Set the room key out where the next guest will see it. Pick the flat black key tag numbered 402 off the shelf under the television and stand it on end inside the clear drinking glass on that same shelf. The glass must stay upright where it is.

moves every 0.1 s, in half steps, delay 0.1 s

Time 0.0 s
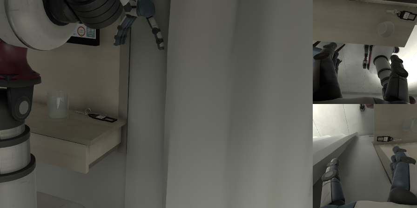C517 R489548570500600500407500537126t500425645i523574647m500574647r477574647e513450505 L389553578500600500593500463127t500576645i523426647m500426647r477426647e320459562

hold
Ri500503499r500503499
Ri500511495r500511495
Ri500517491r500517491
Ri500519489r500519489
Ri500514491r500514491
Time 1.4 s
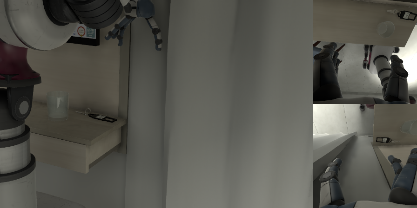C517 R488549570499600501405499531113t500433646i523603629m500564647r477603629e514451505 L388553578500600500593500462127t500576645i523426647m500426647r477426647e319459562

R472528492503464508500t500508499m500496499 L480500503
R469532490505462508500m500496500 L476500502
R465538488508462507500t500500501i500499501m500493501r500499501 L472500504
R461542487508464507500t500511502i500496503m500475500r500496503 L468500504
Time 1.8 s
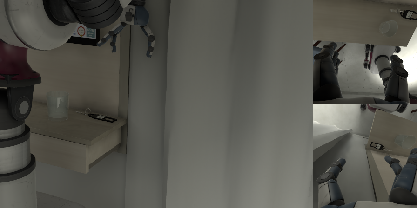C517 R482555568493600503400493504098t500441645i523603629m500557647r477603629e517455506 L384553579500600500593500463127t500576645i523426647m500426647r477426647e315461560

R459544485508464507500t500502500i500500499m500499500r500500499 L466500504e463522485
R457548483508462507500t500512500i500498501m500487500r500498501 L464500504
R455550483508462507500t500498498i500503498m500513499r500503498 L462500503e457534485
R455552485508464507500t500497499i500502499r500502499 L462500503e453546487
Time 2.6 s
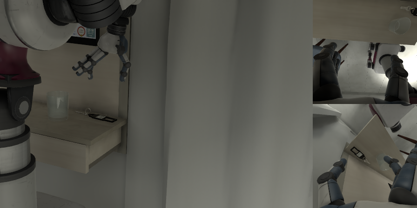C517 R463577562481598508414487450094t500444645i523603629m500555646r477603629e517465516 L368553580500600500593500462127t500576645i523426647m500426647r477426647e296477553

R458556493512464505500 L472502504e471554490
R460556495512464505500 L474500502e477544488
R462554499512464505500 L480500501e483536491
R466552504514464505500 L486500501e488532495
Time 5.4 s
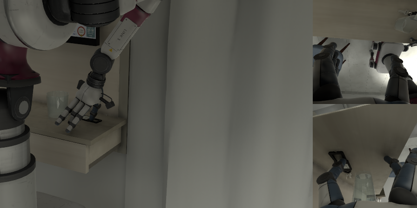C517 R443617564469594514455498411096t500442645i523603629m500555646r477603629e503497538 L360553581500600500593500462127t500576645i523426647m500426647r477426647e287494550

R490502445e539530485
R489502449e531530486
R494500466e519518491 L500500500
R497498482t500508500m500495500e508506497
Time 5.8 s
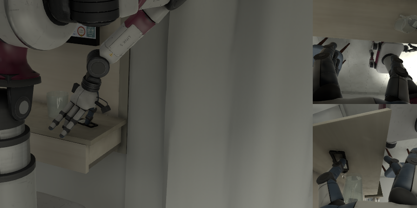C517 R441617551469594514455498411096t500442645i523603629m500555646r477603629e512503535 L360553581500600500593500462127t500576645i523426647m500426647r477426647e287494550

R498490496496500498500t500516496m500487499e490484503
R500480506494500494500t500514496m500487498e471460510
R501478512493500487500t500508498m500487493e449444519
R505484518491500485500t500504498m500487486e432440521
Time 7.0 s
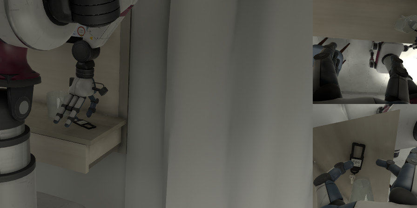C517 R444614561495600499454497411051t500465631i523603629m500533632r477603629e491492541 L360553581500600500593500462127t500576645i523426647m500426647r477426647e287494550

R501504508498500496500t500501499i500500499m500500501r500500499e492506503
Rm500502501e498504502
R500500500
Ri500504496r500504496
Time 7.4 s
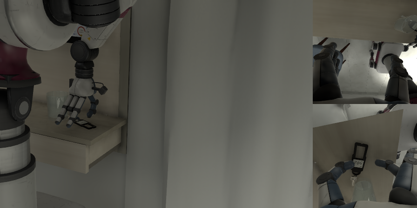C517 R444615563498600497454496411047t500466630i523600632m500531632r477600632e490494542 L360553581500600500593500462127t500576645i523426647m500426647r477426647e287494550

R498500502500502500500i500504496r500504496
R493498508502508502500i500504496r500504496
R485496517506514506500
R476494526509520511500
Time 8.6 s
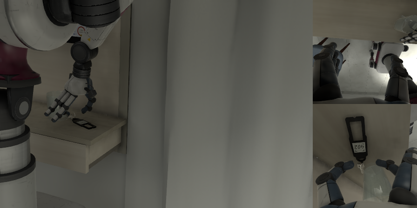C517 R436614572484598510430496428049t500466630i523598633m500533632r477598633e487494543 L360553581500600500593500462127t500576645i523426647m500426647r477426647e287494550

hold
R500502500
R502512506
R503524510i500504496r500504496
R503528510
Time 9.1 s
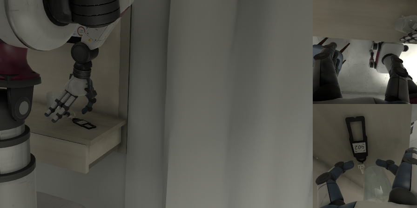C517 R436615573484598510430496428049t500466630i523598633m500533632r477598633e487495543 L360553581500600500593500462127t500576645i523426647m500426647r477426647e287494550

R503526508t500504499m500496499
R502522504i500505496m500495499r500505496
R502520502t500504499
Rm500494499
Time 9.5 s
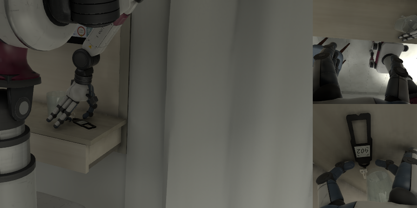C517 R436621575484598510430496428044t500468629i523598633m500530631r477598633e487500544 L360553581500600500593500462127t500576645i523426647m500426647r477426647e287494550

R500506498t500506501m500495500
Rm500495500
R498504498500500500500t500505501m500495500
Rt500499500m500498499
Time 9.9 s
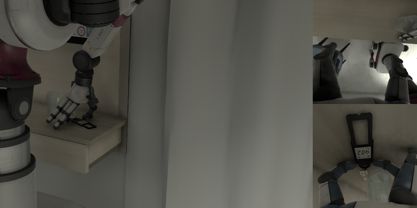C517 R437622575484598511430497428035t500472628i523602630m500525631r477602630e487501544 L360553581500600500593500462127t500576645i523426647m500426647r477426647e287494550

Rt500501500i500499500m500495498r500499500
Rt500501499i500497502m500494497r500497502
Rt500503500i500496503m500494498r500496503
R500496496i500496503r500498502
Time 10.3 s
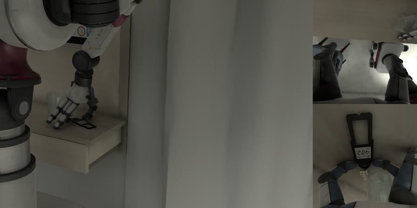C517 R436622575484598511430497428035t500472628i523601631m500524630r477600631e486501544 L360553581500600500593500462127t500576645i523426647m500426647r477426647e287494550

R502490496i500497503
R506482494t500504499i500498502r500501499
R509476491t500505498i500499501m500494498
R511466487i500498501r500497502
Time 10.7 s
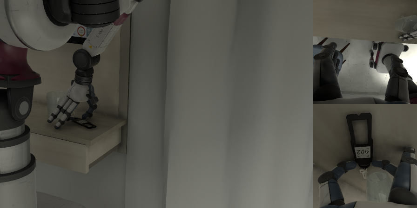C517 R437620574484598510430496428033t500472629i523594636m500523630r477595636e487499543 L360553581500600500593500462127t500576645i523426647m500426647r477426647e287494550

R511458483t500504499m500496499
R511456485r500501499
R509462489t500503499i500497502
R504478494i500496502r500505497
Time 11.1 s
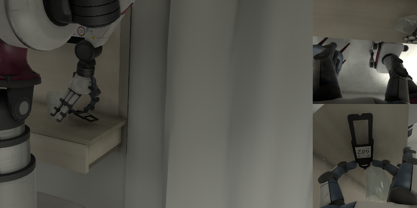C517 R439611571484598511430497428033t500473629i523592638m500523631r477589640e490490541 L360553581500600500593500462127t500576645i523426647m500426647r477426647e287494550

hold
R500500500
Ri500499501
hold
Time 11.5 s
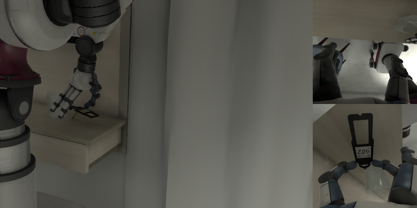C517 R440608570484598511430497428033t500473629i523588640m500523631r477593637e491488540 L360553581500600500593500462127t500576645i523426647m500426647r477426647e287494550

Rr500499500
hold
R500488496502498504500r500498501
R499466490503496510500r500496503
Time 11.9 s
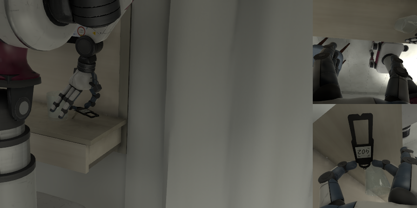C517 R440608570484598511430496428033t500473629i523588640m500523631r477592637e491488540 L360553581500600500593500462127t500576645i523426647m500426647r477426647e287494550

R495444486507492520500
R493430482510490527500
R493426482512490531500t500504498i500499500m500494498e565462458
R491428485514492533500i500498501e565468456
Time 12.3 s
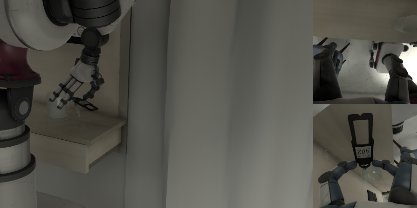C517 R439598567471595514435491424033t500473629i523588640m500523631r477589640e500481535 L360553581500600500593500462127t500576645i523426647m500426647r477426647e287494550

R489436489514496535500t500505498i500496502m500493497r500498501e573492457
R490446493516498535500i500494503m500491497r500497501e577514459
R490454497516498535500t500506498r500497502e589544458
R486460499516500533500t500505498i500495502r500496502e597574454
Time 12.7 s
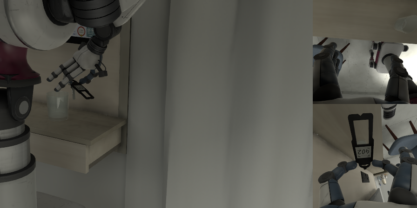C517 R436583565448582523441485421033t500473629i523584642m500524631r477586641e515478526 L360553581500600500593500462127t500576645i523426647m500426647r477426647e287494550

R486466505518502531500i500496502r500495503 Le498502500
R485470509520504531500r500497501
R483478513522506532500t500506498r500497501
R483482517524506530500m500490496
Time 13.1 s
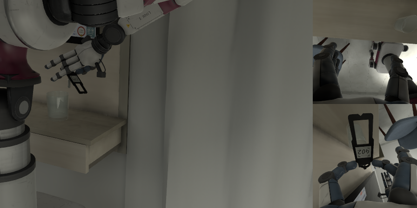C517 R433575566431564533444481419033t500473629i523579645m500523631r477582644e534497516 L360553581500600500593500462127t500576645i523426647m500426647r477426647e287495550

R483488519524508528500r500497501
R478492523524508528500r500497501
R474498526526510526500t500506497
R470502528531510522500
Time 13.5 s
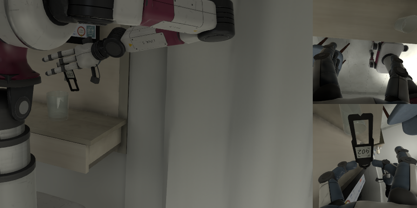C517 R428571570422543546444484419033t500473629i523578645m500523631r477579644e541526507 L360553581500600500593500462127t500576645i523426647m500426647r477426647e287494550

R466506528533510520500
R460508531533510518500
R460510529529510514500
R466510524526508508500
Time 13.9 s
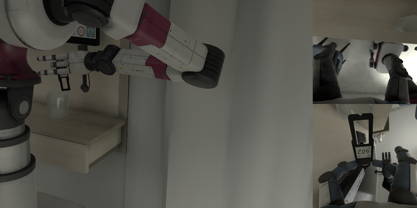C517 R422572577421519558440493420033t500473629i523578645m500523631r477578645e533554499 L360553581500600500593500462127t500576645i523426647m500426647r477426647e287494550

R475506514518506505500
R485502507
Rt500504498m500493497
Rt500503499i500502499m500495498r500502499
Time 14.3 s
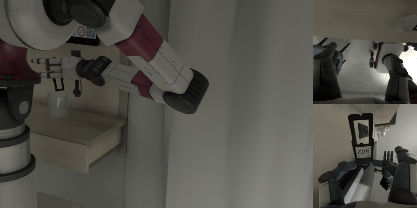C517 R417573581423509563437501423033t500473629i523578645m500523631r477578645e524567495 L360553581500600500593500462127t500576645i523426647m500426647r477426647e287494550

Ri500505498r500505498
Ri500507497r500507497
Ri500506497r500506497
hold
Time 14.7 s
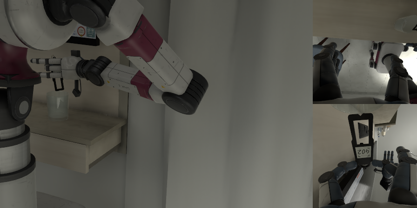C517 R417573581423509563436501423033t500473629i523582643m500523631r477582643e524567495 L360553581500600500593500462127t500576645i523426647m500426647r477426647e287494550

Ri500503498r500503498
hold
hold
R500514500502498500500
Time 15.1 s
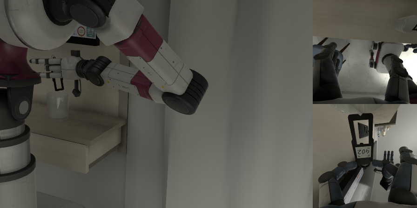C517 R416573581423509563436501423033t500473629i523586641m500523631r477586641e524567495 L360553581500600500593500462127t500576645i523426647m500426647r477426647e287494550

R498530500
R496544502500498500500
R496554504500498500500
R496562506
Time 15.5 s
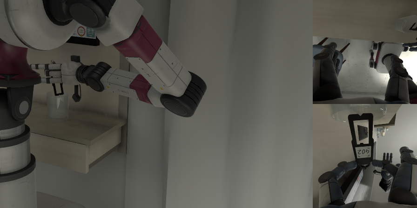C517 R416579581422508562438501422033t500473629i523587641m500523631r477586640e523569494 L360553581500600500593500462127t500576645i523426647m500426647r477426647e287494550

R494562506
R494554504
R496544504
R498530504
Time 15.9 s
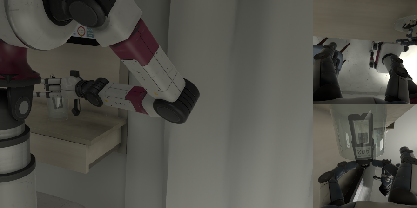C517 R415591582422508562438501422033t500473629i523587641m500523631r477586640e518574493 L360553581500600500593500462127t500576645i523426647m500426647r477426647e287494550

R498520502
hold
hold
hold
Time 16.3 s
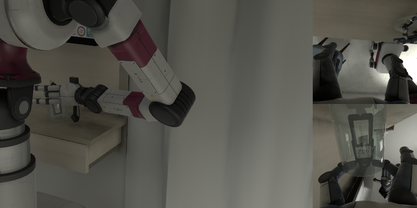C517 R414596582422508562438501422033t500473629i523587641m500523631r477586640e516575493 L360553581500600500593500462127t500576645i523426647m500426647r477426647e287494550

Rt500501499m500498499
Rt500499500m500499500
Rt500498500m500502500
Rt500497500m500503500
Rt500496500i500504498m500507500r500504498
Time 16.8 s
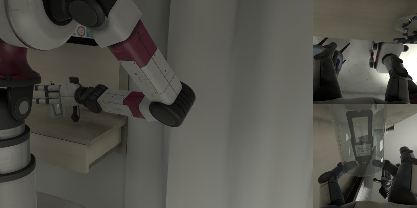C517 R414596583422508562438501422034t500472629i523587641m500524631r477586640e516575493 L360553581500600500593500462127t500576645i523426647m500426647r477426647e287494550

Rt500497500i500509494m500505499r500509494
Ri500512492r500511493
Ri500510492r500511492
Ri500508494r500508494
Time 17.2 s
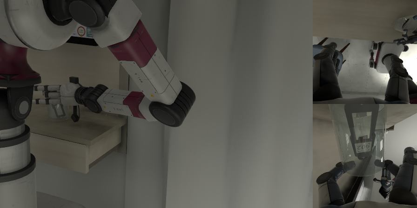C517 R414596583422508562438501422043t500469629i523596635m500529631r477596635e516575493 L360553581500600500593500462127t500576645i523426647m500426647r477426647e287494550

Rr500505496
R506498494t500496504i500503497m500507507
R515492487t500492508m500508508
R528482474t500493507
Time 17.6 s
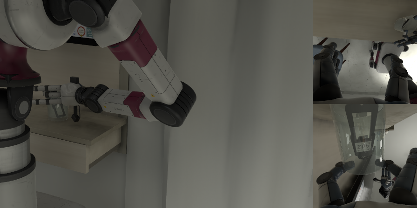C517 R415596582422508562438501422045t500468629i523602630m500531632r477602630e517575492 L360553581500600500593500462127t500576645i523426647m500426647r477426647e287494550

R543474461
R555470452
R562468444
R560472444
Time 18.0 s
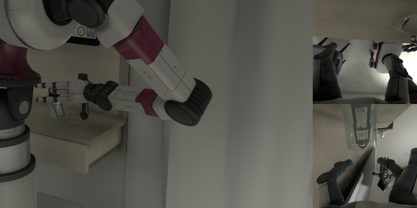C517 R425590573422508562438501422059t500461637i523602629m500538638r477602630e526571485 L360553581500600500593500462127t500576645i523426647m500426647r477426647e287494550

R551480451
R536488468
R517494487
hold
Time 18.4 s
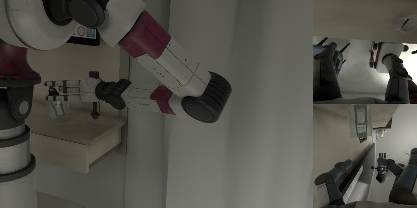C517 R435586564422508562438501422059t500461636i523602629m500538638r477602630e536565474 L360553581500600500593500462127t500576645i523426647m500426647r477426647e287494550

hold
hold
hold
hold
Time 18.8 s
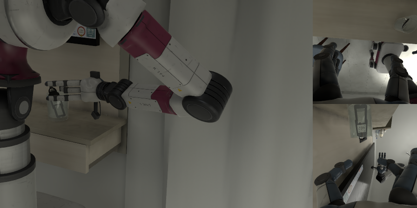C517 R435586564422508562438501422059t500461636i523602629m500538638r477602630e536564474 L360553581500600500593500462127t500576645i523426647m500426647r477426647e287494550

hold
hold
hold
hold
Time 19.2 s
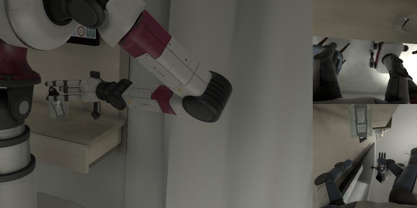C517 R435586564422508562438501422059t500461636i523602629m500538638r477602630e536564474 L360553581500600500593500462127t500576645i523426647m500426647r477426647e287494550

done
